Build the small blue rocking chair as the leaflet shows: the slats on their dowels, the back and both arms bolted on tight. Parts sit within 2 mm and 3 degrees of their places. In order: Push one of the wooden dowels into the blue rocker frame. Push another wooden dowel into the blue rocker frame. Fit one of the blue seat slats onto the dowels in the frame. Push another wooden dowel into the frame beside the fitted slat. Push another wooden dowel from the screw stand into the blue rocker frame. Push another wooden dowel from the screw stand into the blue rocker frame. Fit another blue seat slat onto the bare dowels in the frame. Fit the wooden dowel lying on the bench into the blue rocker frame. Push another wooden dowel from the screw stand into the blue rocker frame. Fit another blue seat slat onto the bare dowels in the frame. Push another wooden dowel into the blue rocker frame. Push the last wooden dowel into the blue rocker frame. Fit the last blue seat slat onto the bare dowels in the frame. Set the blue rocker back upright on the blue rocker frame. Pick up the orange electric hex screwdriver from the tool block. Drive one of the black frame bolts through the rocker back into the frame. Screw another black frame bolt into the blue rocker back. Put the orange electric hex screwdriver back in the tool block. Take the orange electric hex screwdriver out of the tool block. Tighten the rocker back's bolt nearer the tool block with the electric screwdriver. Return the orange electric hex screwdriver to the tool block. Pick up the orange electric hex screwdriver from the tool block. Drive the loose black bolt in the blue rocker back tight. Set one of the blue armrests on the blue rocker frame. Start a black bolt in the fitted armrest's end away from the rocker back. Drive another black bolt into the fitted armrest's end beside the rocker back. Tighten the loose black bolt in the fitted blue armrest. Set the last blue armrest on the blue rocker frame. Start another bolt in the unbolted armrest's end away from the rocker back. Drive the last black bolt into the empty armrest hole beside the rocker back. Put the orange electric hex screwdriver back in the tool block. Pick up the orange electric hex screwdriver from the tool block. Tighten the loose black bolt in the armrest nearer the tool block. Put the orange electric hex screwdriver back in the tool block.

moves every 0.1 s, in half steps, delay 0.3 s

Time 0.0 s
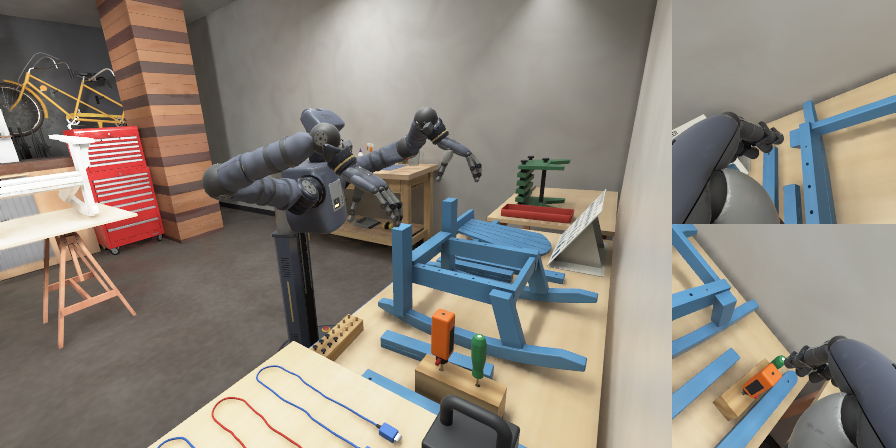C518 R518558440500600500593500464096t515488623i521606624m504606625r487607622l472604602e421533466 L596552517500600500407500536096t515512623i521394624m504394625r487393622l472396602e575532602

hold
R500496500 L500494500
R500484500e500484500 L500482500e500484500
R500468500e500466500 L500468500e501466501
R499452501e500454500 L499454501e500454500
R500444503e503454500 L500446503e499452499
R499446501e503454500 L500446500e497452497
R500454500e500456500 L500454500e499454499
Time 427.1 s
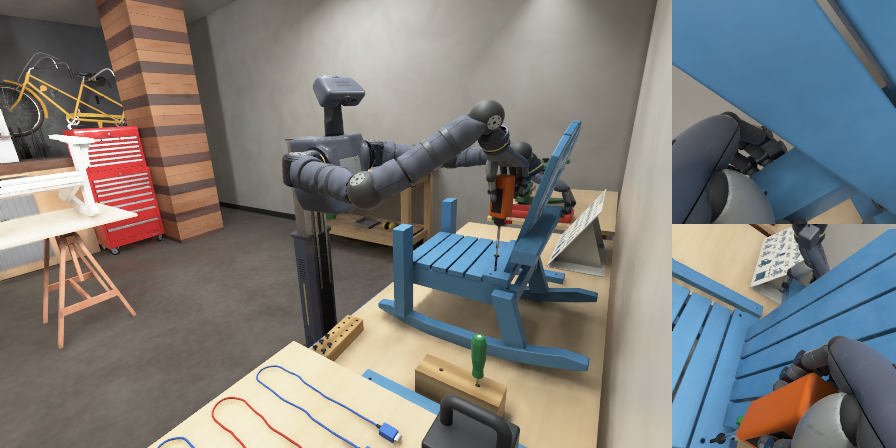C518 R601553456500600499582501557037t515521624i522572626m504572626r487572622l473568609e514542449 L669584504504600497423504563044t511483624i521425626m504424625r487424622l472414610e618545596

hold
L494490500499506499500
Le501490504
hold
hold
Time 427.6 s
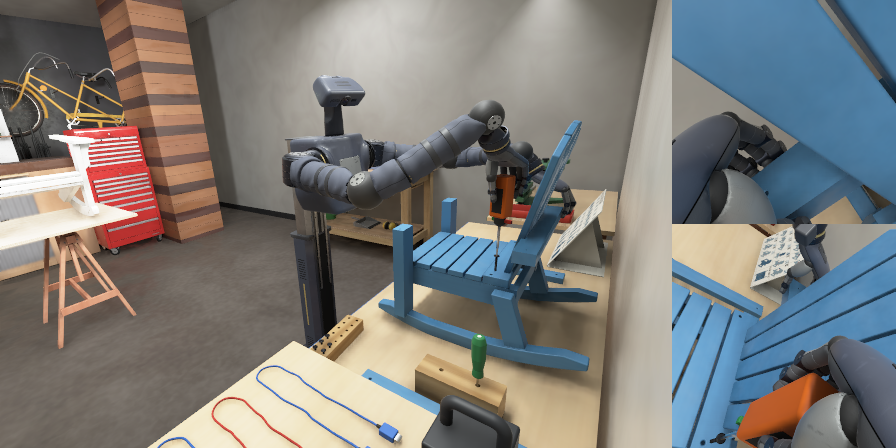C518 R601553456500600499582501557037t515521624i522572626m504572626r487572622l473568609e514542449 L669584504503600497427504569044t515483624i521425626m504425625r487426622l472414610e618545596

hold
R487504504
R480512509
R483510506
R490502501
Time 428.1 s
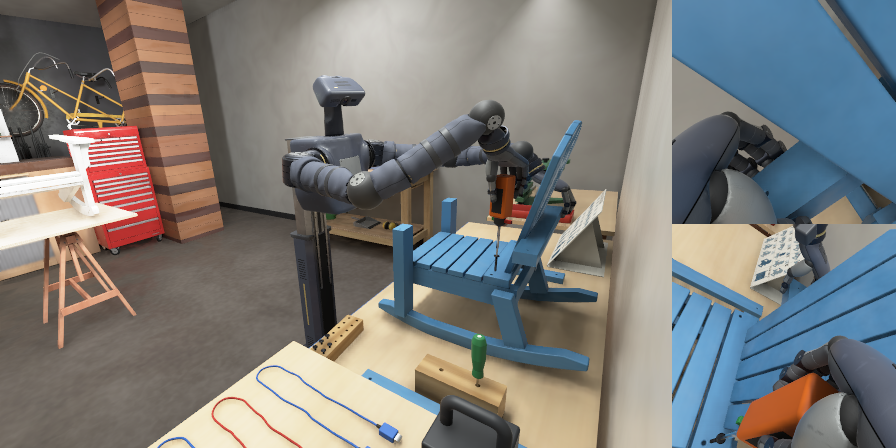C518 R601553456500600499582501557037t515521624i522572626m504572626r487572622l473568609e514543449 L669584504503600497428504569044t515483624i521425626m504425625r487426622l472414610e618544596

hold
hold
hold
hold
R496496501
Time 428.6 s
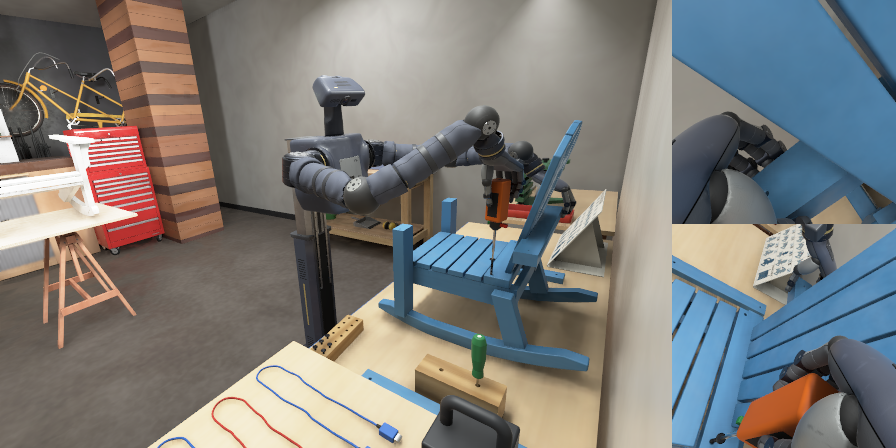C518 R599556457500600499582501557037t515521624i522572626m504572626r487572622l473568609e512545448 L669584504503600497428504569044t515483624i521425626m504425625r487426622l472414610e618544596

R496498501
R496502501
R497504500
R497506500
R496510501
Rt502528491i499483495m500491497r501495499
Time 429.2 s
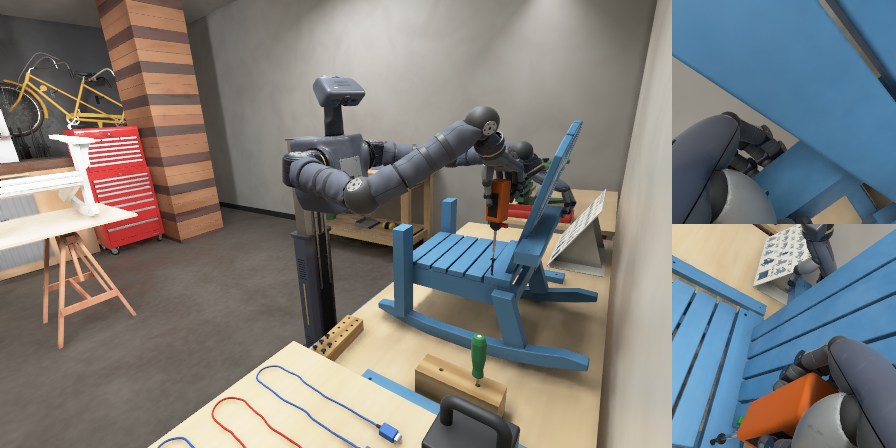C518 R599556457500600499582500557037t515521624i522572626m504572626r487572622l473568609e512545448 L669584504503600497428504569044t515483624i521425626m504425625r487426622l472414610e618544596

hold
R496510496t502529491
Rt503533490i499482495r501495499
Rt503536487i499480494m500490497
Rt503537487
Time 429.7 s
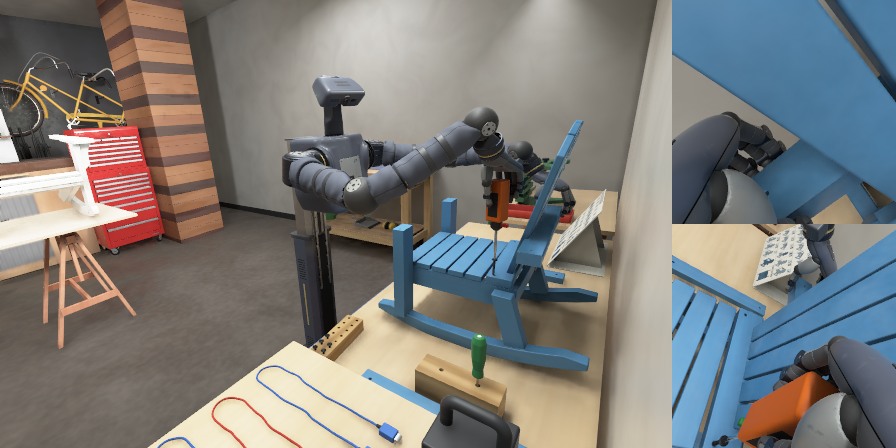C518 R599556457501600499582500557036t515520624i521571625m504572625r488571622l473568609e512546448 L669583505503600497427504569044t516483624i521424626m504425625r487426622l472414610e618544596

R497502497
R497492497t503536488
R500482497
R503476500500500500500t503534489i499481495m500491498
R501478501t502532490i499482495
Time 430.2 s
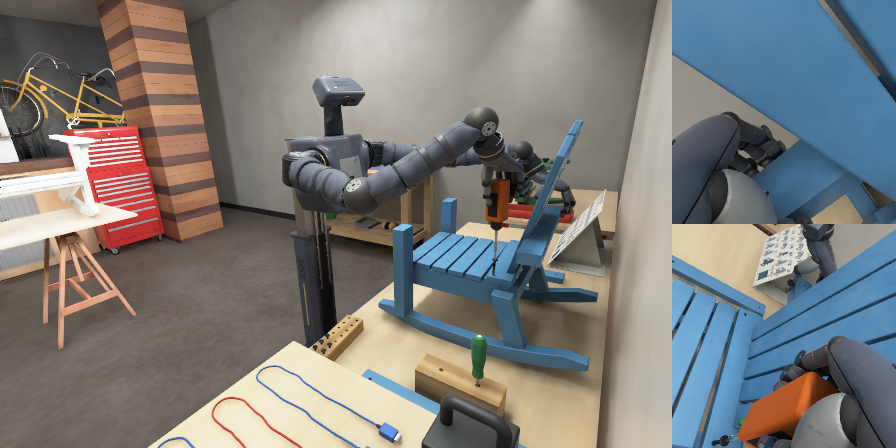C518 R599556457500600499582501557036t515521624i521571625m504572625r488571622l473568609e512545448 L669584505503600497427504569044t516483624i521424626m504425625r487426622l472414610e618544596

Rt502531491m500492498
R496492501t501530491i500483495
Rt501529492i500484496r500496499
Rt501528492
R494502500t501527492m500493498
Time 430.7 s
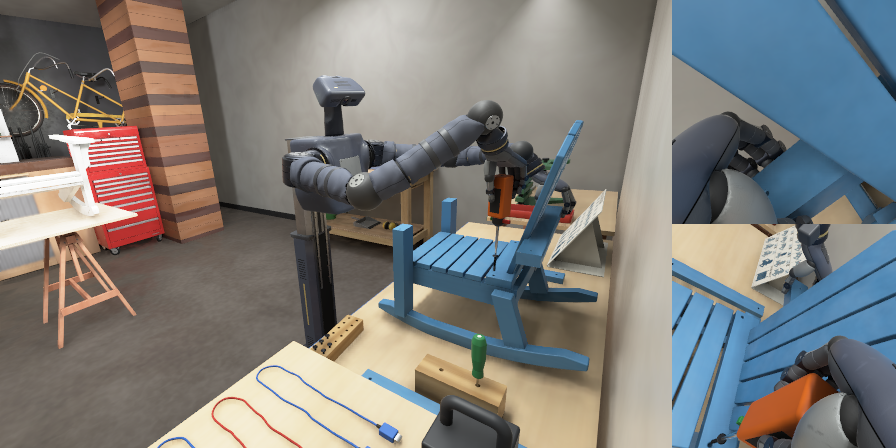C518 R600553457500600499582501557036t515521624i520572625m504572625r488571622l473568609e514543449 L669584504503600497428504569044t516483624i521424626m504425625r487426622l472414610e618544596

R493510496i500485496
R492512494t501529492i500484496
R494506497t501530491i500483495m501492497
hold
hold
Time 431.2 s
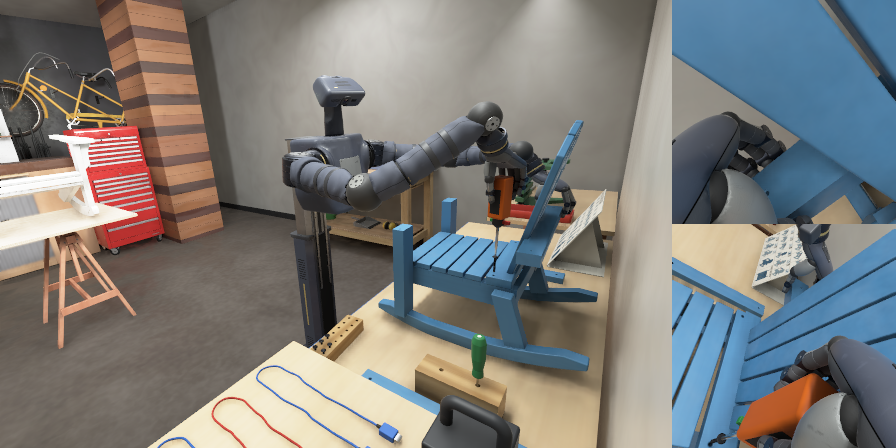C518 R600555456500600499582501557037t515520624i521572625m503572625r488571622l473568609e513544449 L669584504503600497428504569044t516483624i521425626m504425625r487426622l472414610e618544596

R494498503t501531490
R494500500t501532490m500491498r500495499
R494502500t501533489i499482495
R497502500
R497506500m500491497
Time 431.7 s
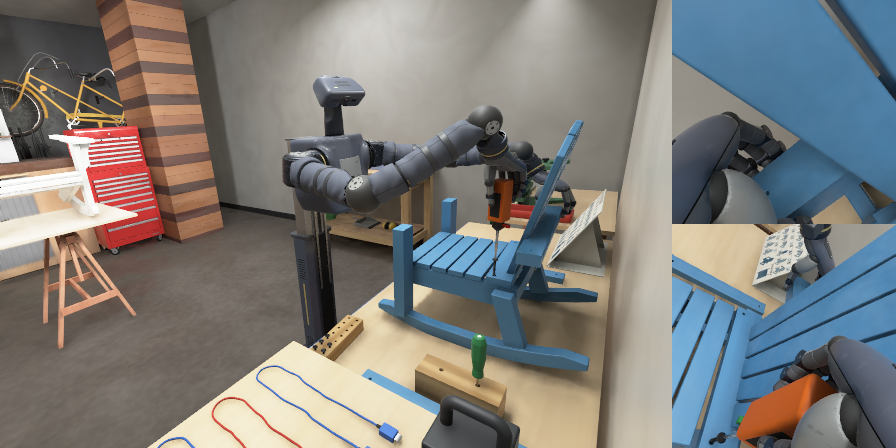C518 R600556456500600499582501557036t515520624i521572625m504572625r488571622l473568609e513545448 L669584504503600497428504569044t516483624i521424626m504425625r487426622l472414610e618544596

R496510501t501532490
R494510500
hold
hold
hold
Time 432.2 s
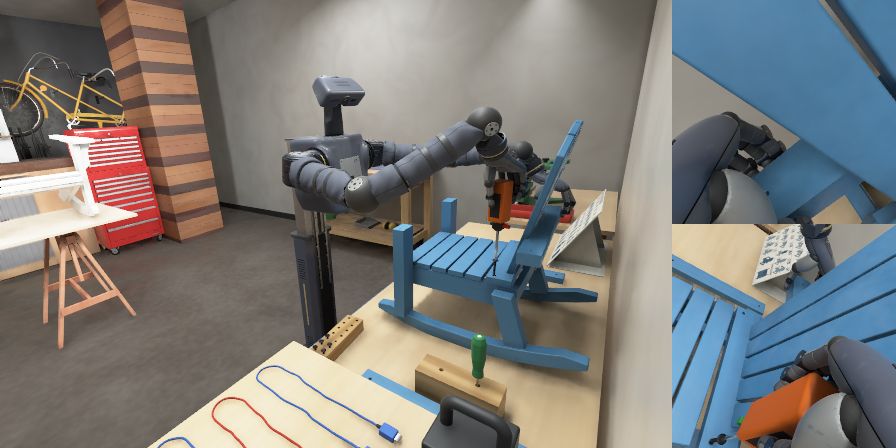C518 R600556456500600499582500557036t515521624i521572625m504572625r488571622l473568609e513545448 L669583504503600497428504569044t516483624i521424626m504425625r487426622l472414610e618544596

hold
R497500497
R497490497
R503482497
R504476499 Lt500455484m500511497
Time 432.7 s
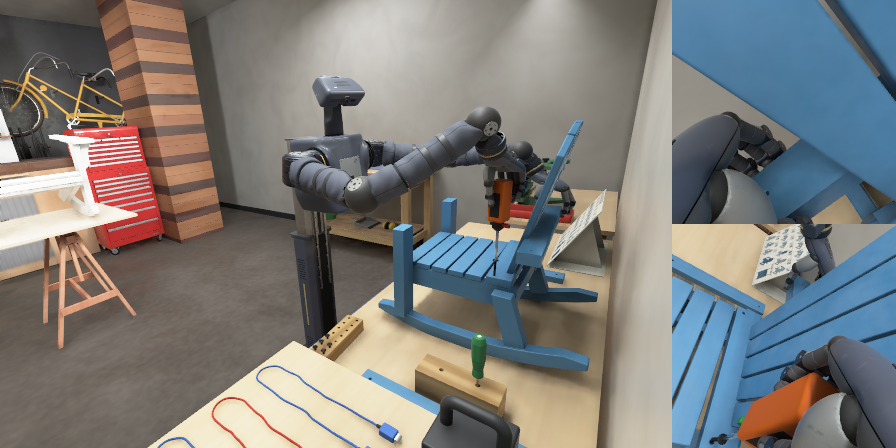C518 R600556456500600499582501557036t515521624i521572625m504572625r488571622l473568609e513545448 L669583505503600497428504569044t516483624i521424626m504425625r487426622l472414610e618544596

R501480501
hold
hold
hold
hold
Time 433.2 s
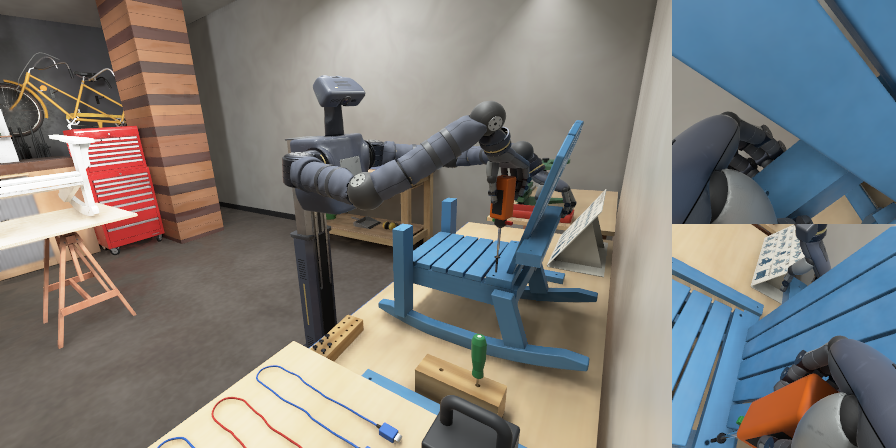C518 R601553455500600499582501557036t515521624i521572625m504572625r488571622l473568609e515542449 L669584504503600497428504569044t516483624i521424626m503425625r487426622l472414610e618544596

hold
R494494503
R493496501e493496496
R489504503
R486510503
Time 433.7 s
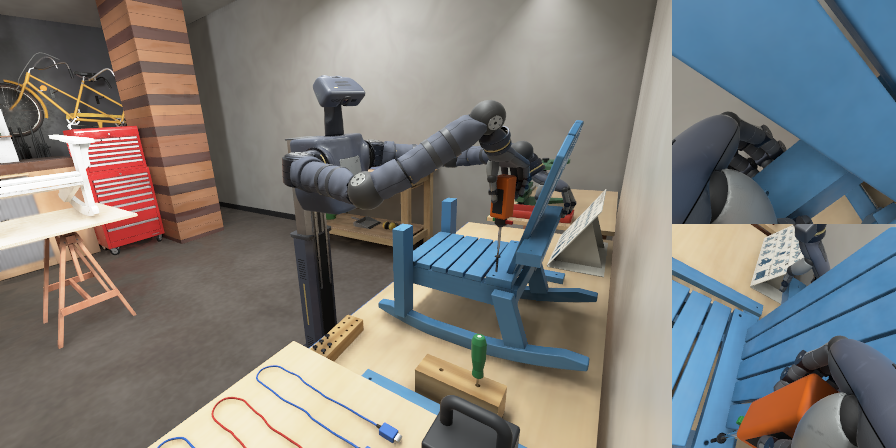C518 R601553455500600499582501557036t515521624i521572625m504572625r488571622l473568609e515542449 L669584504503600497428504569044t516483624i521424626m503425625r487426622l472414610e618544596

R487510504
R493502501
Rt500531491i500483496
hold
hold
